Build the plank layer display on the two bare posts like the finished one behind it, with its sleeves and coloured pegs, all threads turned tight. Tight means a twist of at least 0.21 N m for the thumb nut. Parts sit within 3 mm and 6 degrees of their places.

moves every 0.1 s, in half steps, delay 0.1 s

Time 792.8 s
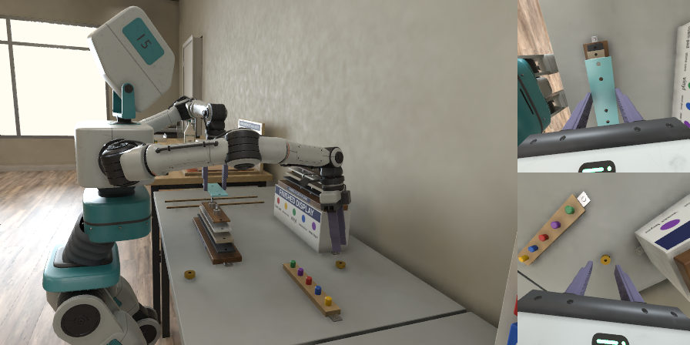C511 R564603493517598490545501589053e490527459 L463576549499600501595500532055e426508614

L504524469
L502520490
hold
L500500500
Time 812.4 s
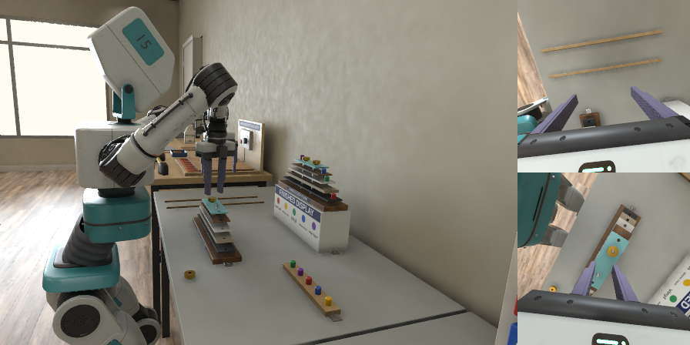C511 R464576536496600505573500568041e472490464 L458576628500600500595500532128e387520650

R513512402508466512500e504556381
R506516405506464511500
R501520406506464511500
R495526405504466512500
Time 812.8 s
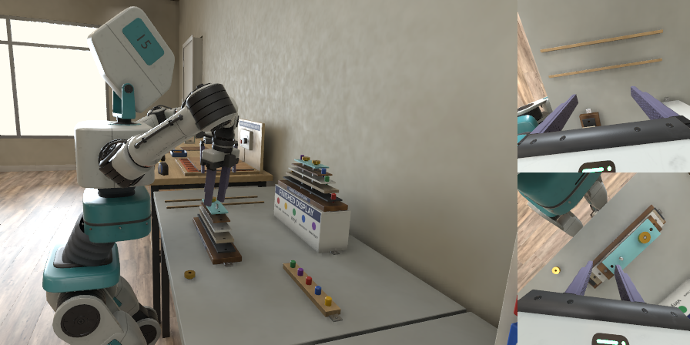C511 R466579515485598510552499585053e473502437 L458576628500600500595500532128e387520650

R490532408504466512500
R484538410503466514500e469562427
R478542409501464513500
R471546411501464513500
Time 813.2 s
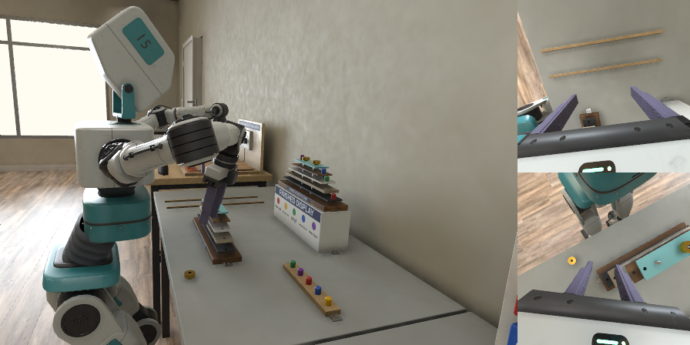C511 R463586495473596509528499596053e467518417 L458576628500600500595500532128e387520650

R468552412499466513500
R468552414499466513500
R470550419497468512500
R480548442496478509500
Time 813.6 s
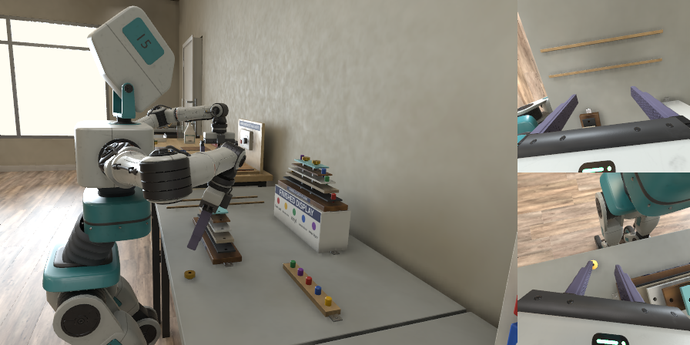C511 R457596478464593503505499600053e457533405 L458576628500600500595500532128e387520650

R490542470498488506500
R496526488
R499508497498498499500
R500500500
